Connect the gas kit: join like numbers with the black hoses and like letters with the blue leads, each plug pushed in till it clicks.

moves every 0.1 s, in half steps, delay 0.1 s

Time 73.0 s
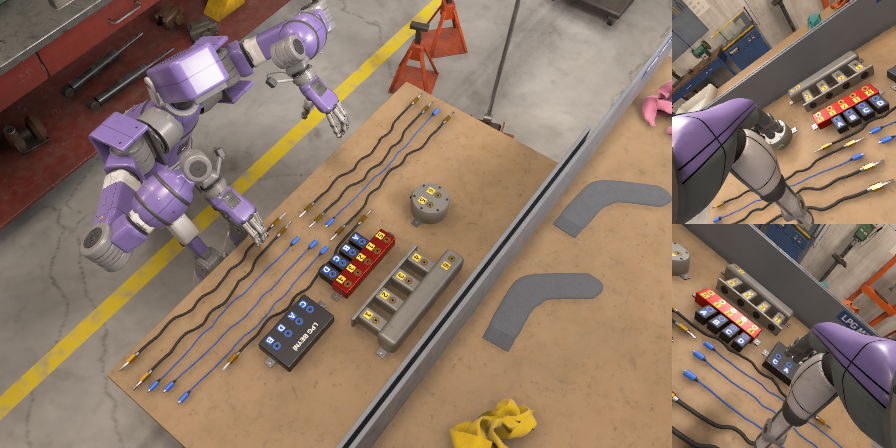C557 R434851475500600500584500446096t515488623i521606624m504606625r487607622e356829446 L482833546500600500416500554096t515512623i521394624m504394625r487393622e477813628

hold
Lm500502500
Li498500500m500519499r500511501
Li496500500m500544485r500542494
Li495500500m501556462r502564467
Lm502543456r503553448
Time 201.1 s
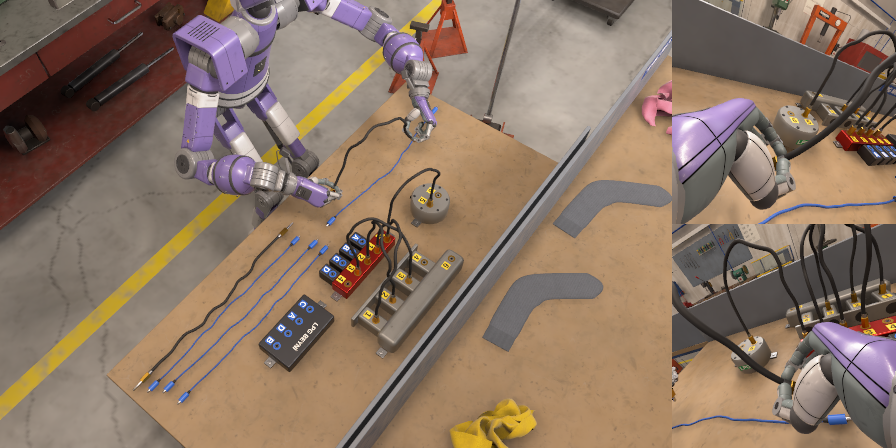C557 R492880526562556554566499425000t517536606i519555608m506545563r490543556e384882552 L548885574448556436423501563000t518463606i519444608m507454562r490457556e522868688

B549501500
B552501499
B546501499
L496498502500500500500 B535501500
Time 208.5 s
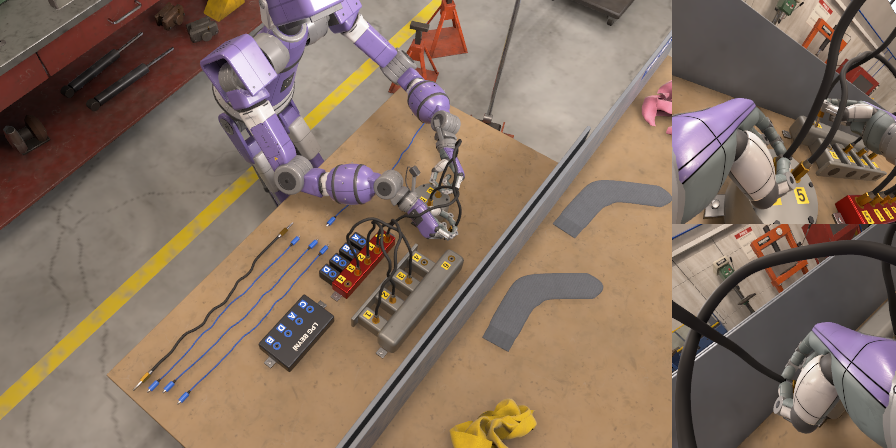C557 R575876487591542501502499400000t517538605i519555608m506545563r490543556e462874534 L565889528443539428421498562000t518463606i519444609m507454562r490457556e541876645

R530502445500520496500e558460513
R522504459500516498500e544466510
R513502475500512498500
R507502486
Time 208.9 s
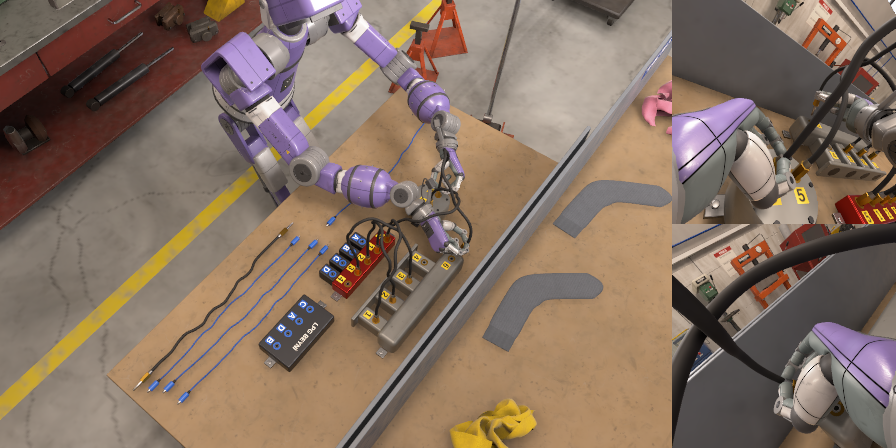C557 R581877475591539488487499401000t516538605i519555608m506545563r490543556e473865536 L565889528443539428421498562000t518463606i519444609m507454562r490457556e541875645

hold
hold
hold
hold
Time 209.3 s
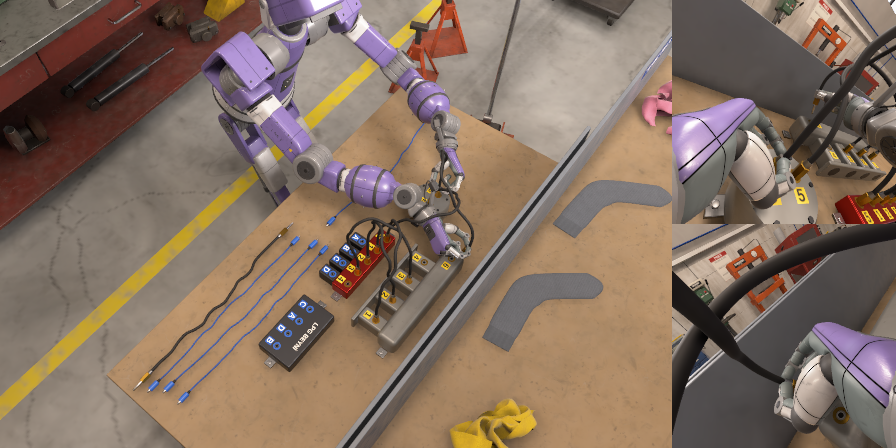C557 R582877473591538486485499401000t516538605i519555608m506545563r490543556e475864536 L565889528443539428421498562000t518463606i519444609m507454562r490457556e541876645

hold
R502504502
hold
R502502502502500502500t505525482i506474479
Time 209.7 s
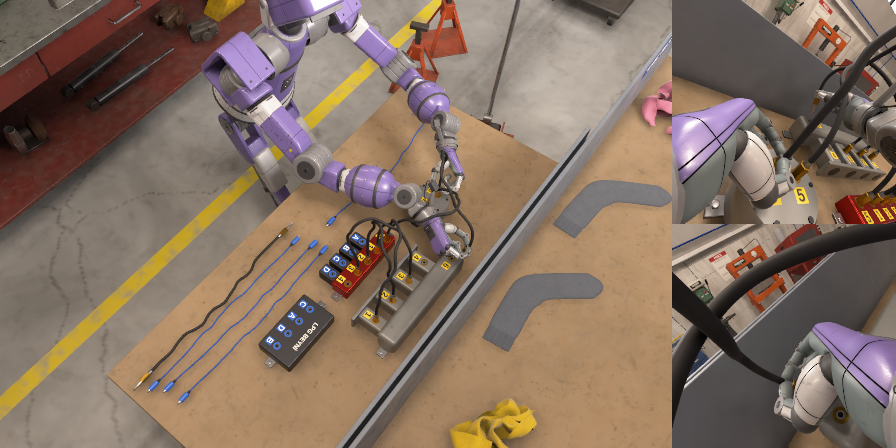C557 R582877473591539486485499401000t516538605i519556608m506545563r490543556e475864536 L565889528443539428421498562000t518463606i519444609m507454562r490457556e541876645

Rt506526481
Rt506527480i507473477
Rt505524483i506475480m500500499r500500499
R500502500t505520487i505478484m500501498r500501498
R494504502506504498500t504516490i504482488
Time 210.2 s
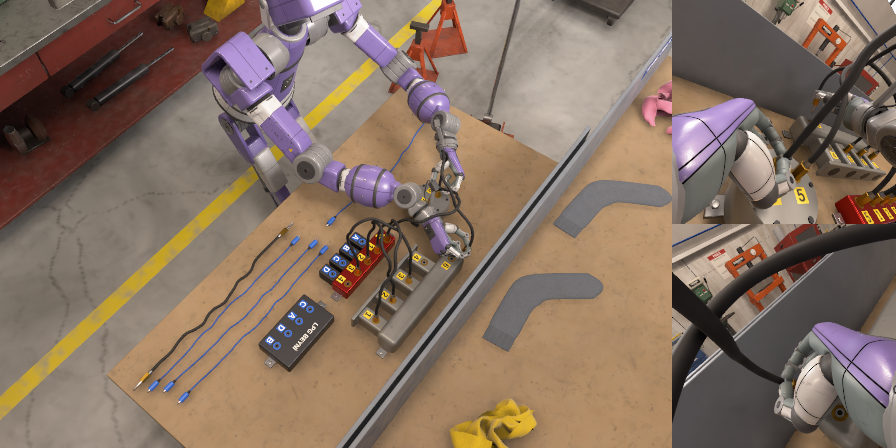C557 R582877473591539486485500401000t516538605i519556608m506545563r490543556e475864536 L565889528443539428421498562000t518463606i519444609m507454562r490457556e541876645

R486508503514506499500t503513493i503485491m500500499
R482508505518506499500m500499500
R484506505516506499500
R490506504510504498500m500500501r500500501
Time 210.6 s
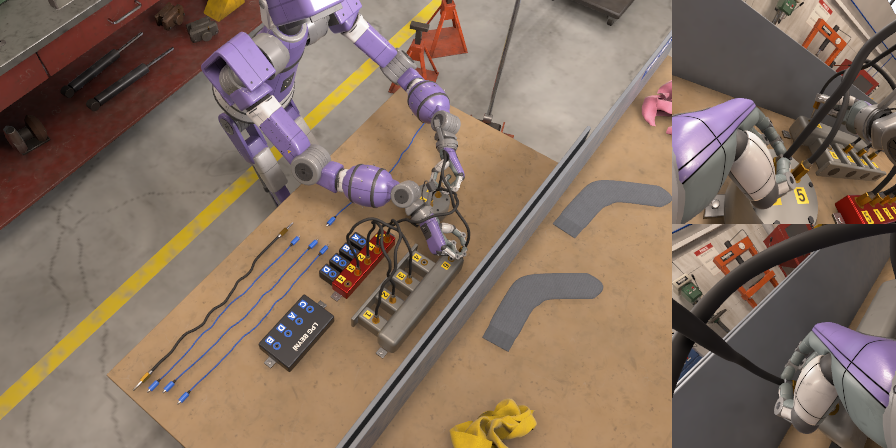C557 R579878474591539486482509402000t516537606i519555609m506546561r490544554e473866537 L565889528442539428421498562000t518463606i519444609m507454562r490457556e541876645

R498502500
hold
Rt504516491i504483488m500500501
R502500500502500500500t504515492i503484489
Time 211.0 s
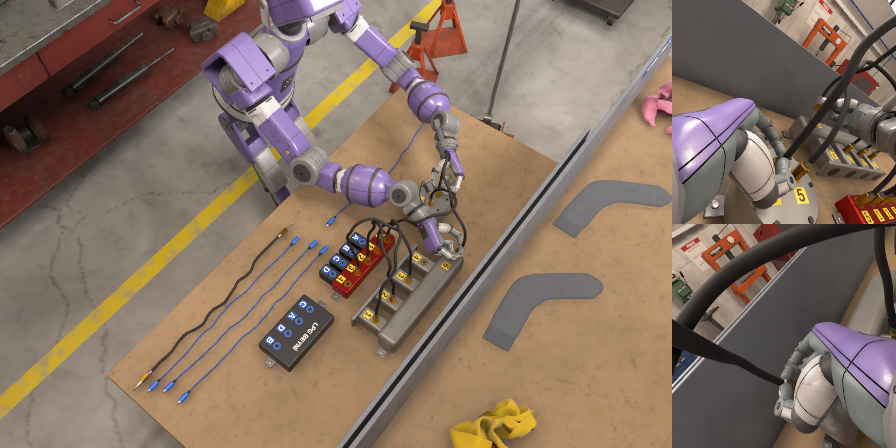C557 R578879474591539487480513403000t515537606i519555609m506546562r490544555e472867537 L565889528443539428421498562000t518463606i519444609m507454562r490457556e541876645

R502502498508502500500t504514492i503484490
R500506496514504499500
R500510498510504498500
R500510500504502500500
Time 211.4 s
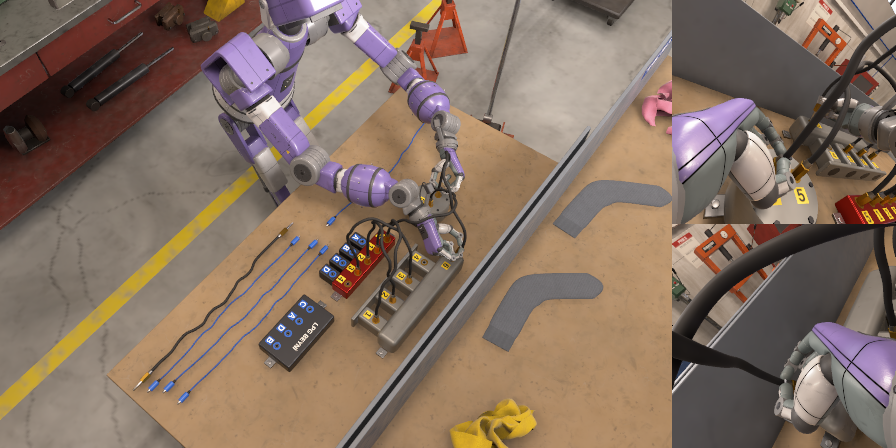C557 R578880474591539488479519404000t516537606i519555609m506546562r490544555e473867537 L565889528443539428421498562000t518463606i519444609m507454562r490457556e541876645

R500512500t504516491i503483488
R500516500t504519489i503481486
Rt504518489
Rt504514492i503485490
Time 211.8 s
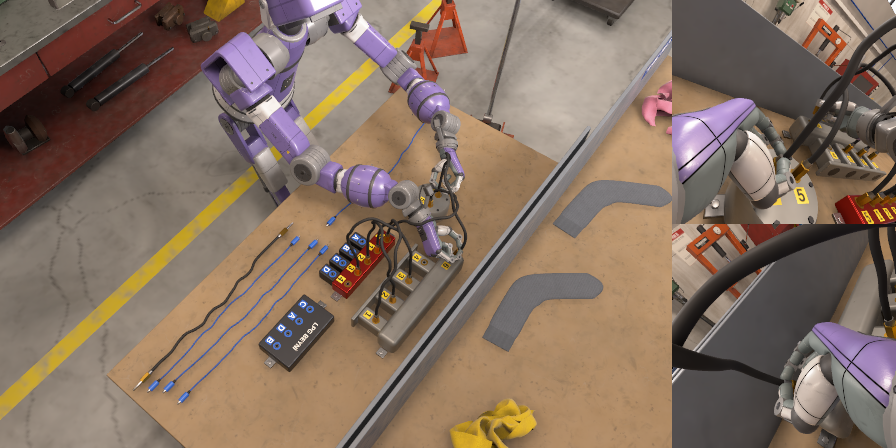C557 R577881474591539487478520405000t516537606i519555609m506546562r490544555e473867537 L565889528443539428421498562000t518463606i519444609m507454562r490457556e541876645

Rt504517490i503482487
Rt504520488i504480485
R500504500t505524484i505477481
R492502502t506526482i506475479
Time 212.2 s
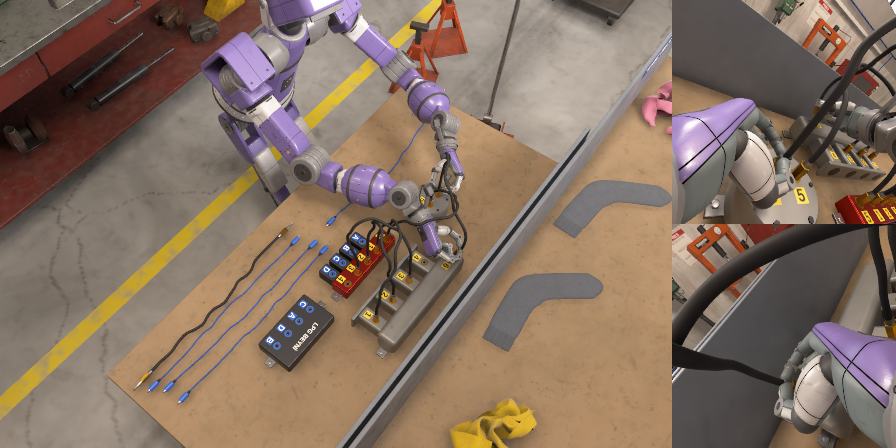C557 R577881474591539487478520405000t516537606i519555609m506546562r490544555e473867537 L565889528443539428421498562000t518463606i519444609m507454562r490457556e541876645

R484502501t506528479i506473476
R478502503
R478504503i507473476
R486506501t506524483i506475479
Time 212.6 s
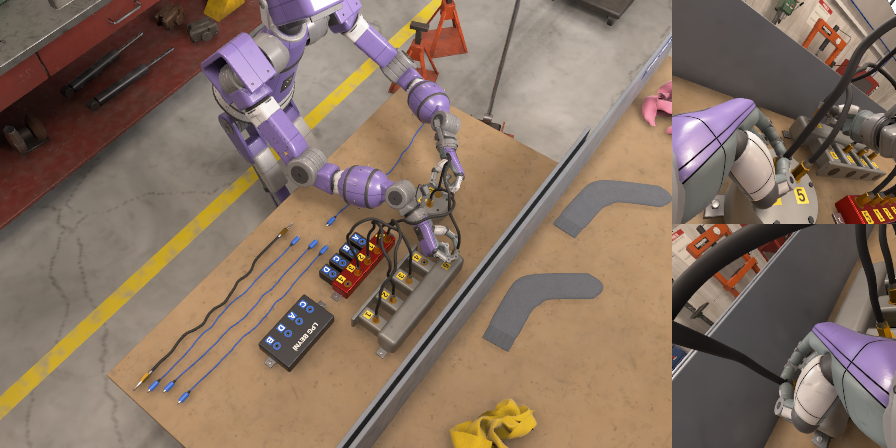C557 R574882474591539488478520405000t516538605i519555609m506546562r490544555e470870537 L565889528442539428421498562000t518463606i519444609m507454562r490457556e541876645

R496512500t505521487i505478484m500500499r500500499
R502518498t505520487
R502522498t505523485i505476481r499500500
R500530500t506526482i506474478
